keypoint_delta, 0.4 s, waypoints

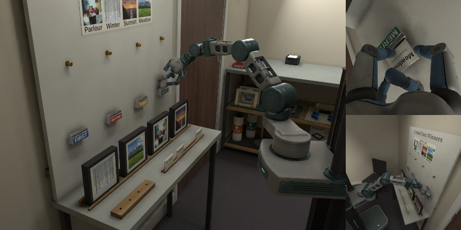R -39 495 1734, -65 68 35, -60 -73 32, 0, tips 0 -37 158, 45 0 159, 0 -24 98, -45 0 159. Camera 809, 0 38 92, 100 -1 0

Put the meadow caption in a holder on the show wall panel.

R499507499501500502501500502t500500500i486500497m500500501r515500497
